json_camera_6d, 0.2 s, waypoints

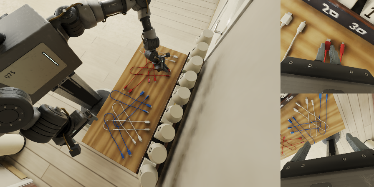R -229 146 510, 4 34 94, -67 71 -23, 110. L 208 -187 977, 64 34 69, -13 93 -34, 16. Camera 1728, -4 -34 -94
{"right": {"position": [-0.229, 0.146, 0.510], "rotation": [0.742, 0.618, -0.261, -0.669, 0.708, -0.226], "gripper": 0.110}, "left": {"position": [0.208, -0.187, 0.977], "rotation": [0.755, -0.131, -0.643, -0.128, 0.931, -0.340], "gripper": 0.016}}

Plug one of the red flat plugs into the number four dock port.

{"right": {"position": [-0.229, 0.146, 0.510], "rotation": [0.741, 0.619, -0.261, -0.670, 0.707, -0.226], "gripper": 0.110}, "left": {"position": [0.208, -0.187, 0.977], "rotation": [0.755, -0.132, -0.643, -0.128, 0.931, -0.341], "gripper": 0.000}}
